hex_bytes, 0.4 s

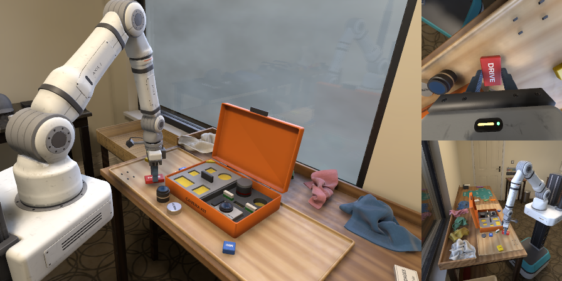R -194 602 1032, 0 100 0, -30 0 95, 43. Camera 645, 2 39 92, 100 -5 0

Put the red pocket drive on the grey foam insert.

6D96ED49A7FB7F8B7EB34
